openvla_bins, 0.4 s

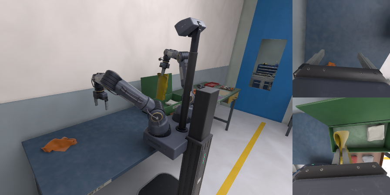R 169 -237 1605, -22 93 29, 68 -7 73, 6. L -345 67 1193, -1 92 40, 82 24 -52, 110. Base. Camera 1523, 6 -94 -33

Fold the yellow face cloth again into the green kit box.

135 152 152 126 129 125 13 128 128 128 128 128 128 254 128 128 128
